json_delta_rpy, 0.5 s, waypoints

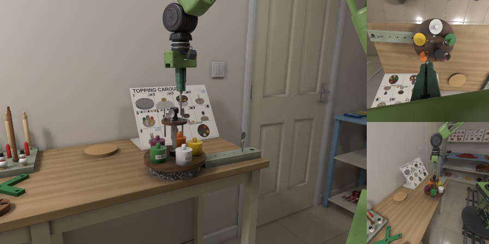R 721 24 277, 0 0 -100, 13 99 0, 3. Base. Camera 154 669 376, 64 -74 -23, -76 -65 0

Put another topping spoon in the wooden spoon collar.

{"arm": {"position": {"x": -1.9, "y": 0.0, "z": -9.8}, "rotation": {"roll": 0.1, "pitch": 0.0, "yaw": -0.1}, "grip": 0.00}, "base": {"forward": -0.2, "left": -0.4, "turn_left": 0.0}}
